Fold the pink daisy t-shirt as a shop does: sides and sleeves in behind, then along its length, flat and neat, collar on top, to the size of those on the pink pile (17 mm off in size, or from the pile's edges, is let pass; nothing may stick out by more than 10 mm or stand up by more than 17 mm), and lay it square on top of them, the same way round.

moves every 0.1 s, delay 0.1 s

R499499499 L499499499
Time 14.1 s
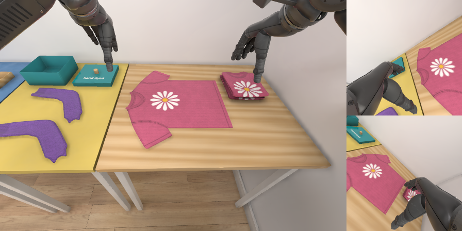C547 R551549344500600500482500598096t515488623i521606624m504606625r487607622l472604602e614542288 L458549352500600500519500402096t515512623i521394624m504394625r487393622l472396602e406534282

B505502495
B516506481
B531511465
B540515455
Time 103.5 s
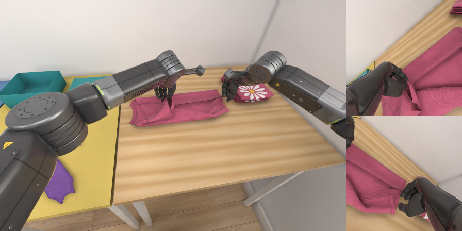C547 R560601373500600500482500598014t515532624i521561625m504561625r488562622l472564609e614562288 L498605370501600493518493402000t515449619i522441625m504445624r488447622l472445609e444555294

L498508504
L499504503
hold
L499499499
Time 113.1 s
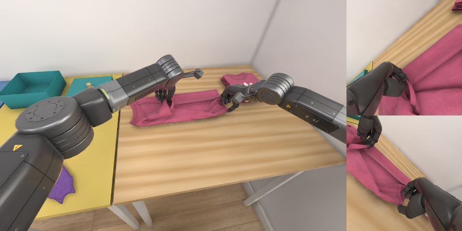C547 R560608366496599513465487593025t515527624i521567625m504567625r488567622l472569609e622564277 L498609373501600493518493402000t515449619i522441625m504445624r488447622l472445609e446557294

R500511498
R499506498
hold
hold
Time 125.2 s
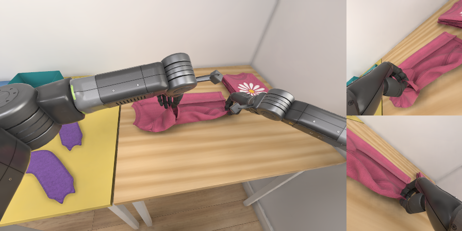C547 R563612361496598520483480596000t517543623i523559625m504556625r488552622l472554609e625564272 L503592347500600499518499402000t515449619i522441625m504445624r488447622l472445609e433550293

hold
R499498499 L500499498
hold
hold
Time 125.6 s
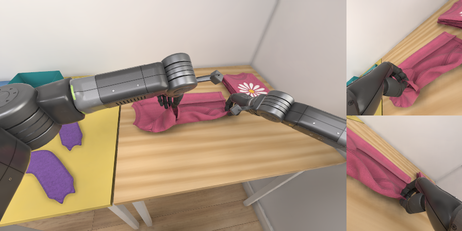C547 R563612360496598520483480596000t517543623i523559625m504556625r488552622l472554609e626565271 L503592346500600499518499402000t515449619i522441625m504445624r488447622l472445609e433550293

L499499499501500501500
Rt503528485
Rt502520491i498486495m500493497r500502500l500502500
R500498499t500505498i498494498m500498499r500505500l500505500
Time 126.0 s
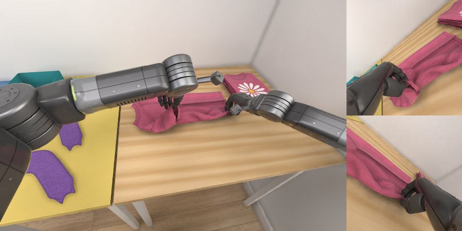C547 R563612360496598520483480596000t517543623i523559625m504556625r488552622l472554609e626565271 L503592346500600500518500402000t515449619i522441625m504445624r488447622l472445609e433550293

Rt499488502i498505500m500507500r500507499l500509500
Rt499484502i499507500m500510500r500512500l500511500
R499498499t499483501i499509500m500510500r500509500l500509500
Rt499492500i500504500m500504500r500506500l500506500
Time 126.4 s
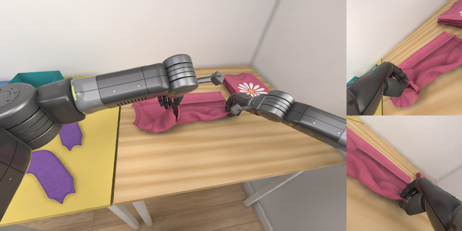C547 R563612360496598520483480596013t516534624i521562625m504562625r488560621l472562609e626564271 L503592346500600500518500402000t515449619i522441625m504445624r488447622l472445609e433550293

Rt500499500
Rr500501500
Ri500499500
hold
hold
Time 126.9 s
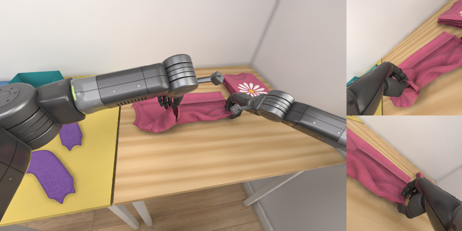C547 R563612360496598520483480596024t515527624i521566625m504566625r488566622l472568609e626564271 L503592346500600500518500402000t515449619i522441625m504445624r488447622l472445609e433550293

R499494499499500499500
R499489499498500499500
R499485500496500499500
R499485501495500499500
R499486502495500498500
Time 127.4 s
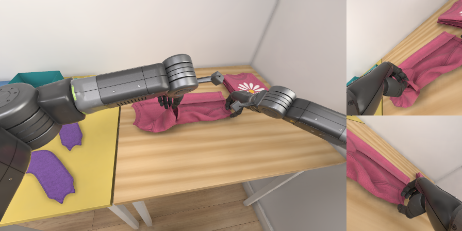C547 R563609360497598517483482597023t515528625i521566625m504566625r488566622l472568609e625564272 L503592346500600500518500402000t515449619i522441625m504445624r488447622l472445609e433550293

R499487504494500498500
R498489508494500499500
R497490513494500499500
R497492516494500499500
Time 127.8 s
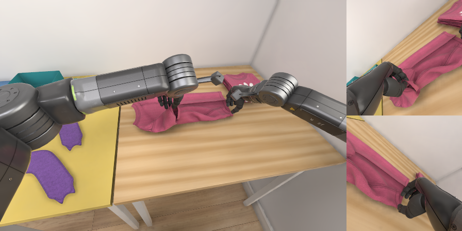C547 R563604362499600510482490598023t515528625i521566625m504566625r488566622l472568609e623563276 L503592346499600500518500402000t515449619i522441625m504445624r488447622l472445609e433550293

R496493517495500499500
R497496517496500499500
R497497515497500499500
R498498509498500499500
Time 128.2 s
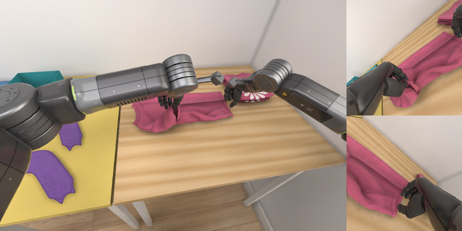C547 R562602368500600502482498598023t515528625i521566625m504566625r488566622l472568609e617564283 L503592346499600500518500402000t515449619i522441625m504445624r488447622l472445609e433550293

hold
R500498499500500500500
hold
R500499499
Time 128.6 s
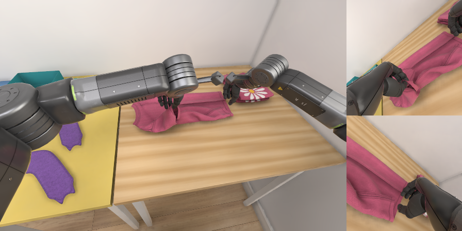C547 R562602371500600500482500598023t515528625i521566625m504566625r488566622l472568609e615564286 L503592346500600500518500402000t515449619i522441625m504445624r488447622l472445609e433550293

R497500498500499500500t500497500i500503500m500502500r500503500l500503500
R494500495500498500500
R491501493501497500500
R490502491501496500500
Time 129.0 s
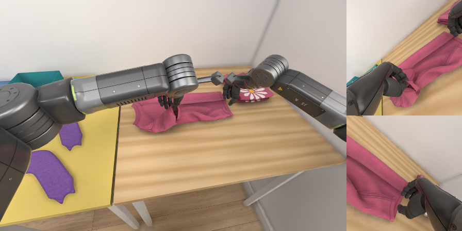C547 R561603370500600500481500598027t515526625i521568625m504568625r488568622l472570609e615564286 L503592346500600500518500402000t515449619i522441625m504445624r488447622l472445609e433550293

R489504491501496500500
R490505491501496500500
R491507493501497500500
R493509494500498501500
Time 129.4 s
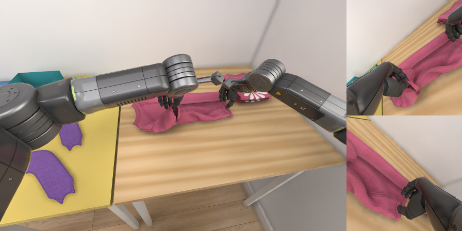C547 R557604367500600501476499597028t515525625i521568625m504568625r488569622l472571609e616565285 L503592346500600500518500402000t515449619i522441625m504445624r488447622l472445609e433550293

R495510496
R497510497500499500500
R498510498
R499510498
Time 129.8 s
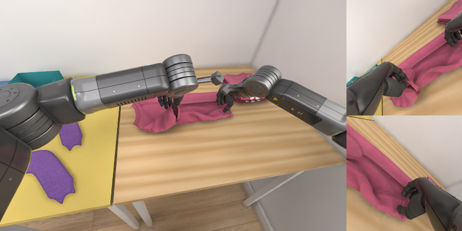C547 R555609366499600501474498597028t515525625i521568625m504568625r488569622l472571609e616566284 L503592346500600500518500402000t515449619i522441625m504445624r488447622l472445609e433550293

R499507498
hold
hold
hold
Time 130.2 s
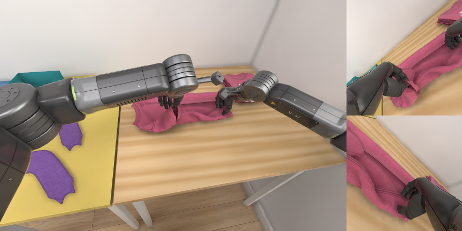C547 R555612366500600502474498596028t515525625i521568625m504568625r488569622l472571609e616567284 L503592346500600500518500402000t515449619i522441625m504445624r488447622l472445609e433550293

R500499499
R500500499
hold
R499501499
hold
R499501499
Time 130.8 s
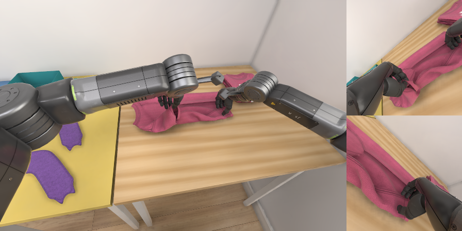C547 R555612366500600502474498596028t515525625i521568625m504568625r488569622l472571609e616567284 L503592346500600500518500402000t515449619i522441625m504445624r488447622l472445609e433550293

R499501499
R499501499
R499501499t500501500
hold
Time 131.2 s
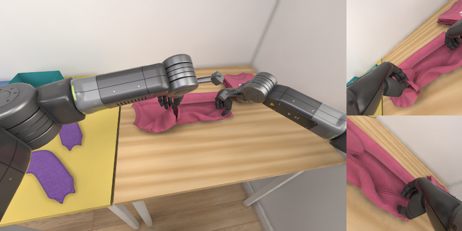C547 R555613366500600502474498596029t515525625i521568625m504568625r488569622l472571609e616568284 L503592346500600500518500402000t515449619i522441625m504445624r488447622l472445609e433550293

hold
hold
Rm500501500
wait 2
Rt499501499
Rt500503499i500498500m500498500r500498500l501498500
Rt500508498i500497499r500494500l501494500
Rt502518496i500492498m500496499r500495500
Rt503526492i500488497m500494498l500497500
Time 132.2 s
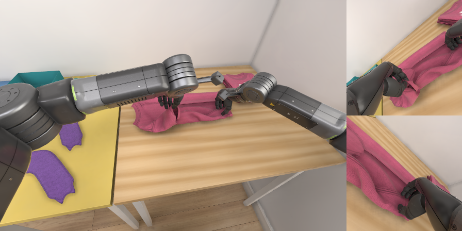C547 R555613366500600502474498596022t515529623i521566625m504567625r488565622l473567609e616568284 L503592346500600500518500402000t515449619i522441625m504445624r488447622l472445609e433550293

R500500499t502520493i500489497r500498500l500498500
R500500499t500508497i500494498m500496499r500497500l500497500
Rt500499501i500497500m500499501r500497500l500497500
Rt499496502i500498500r500497500l500497500
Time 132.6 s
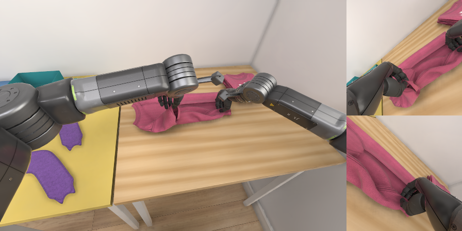C547 R555614366500600502473498596002t517544620i521561624m504562624r488562622l473564609e616568284 L503592346500600500518500402000t515449619i522441625m504445624r488447622l472445609e433550293

R499500499t499495503i500499501
Rt499495502r500498500l500498500
Rt499496501i500501500r500498500
Rt500495501i500501500r499500500l500501500
